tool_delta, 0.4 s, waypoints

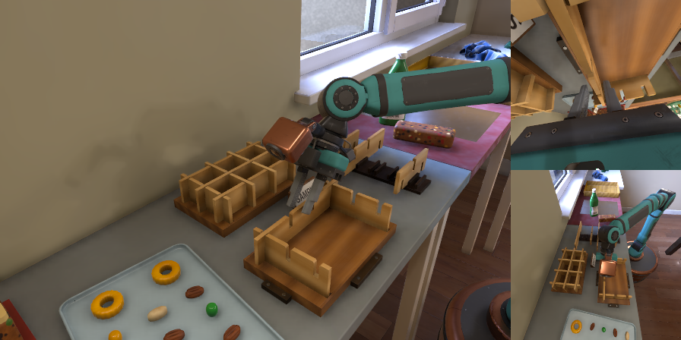R 73 442 620, -39 81 -43, 74 0 -67, 27. Camera 1488, -2 50 87, 100 4 0

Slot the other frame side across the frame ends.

R528490422
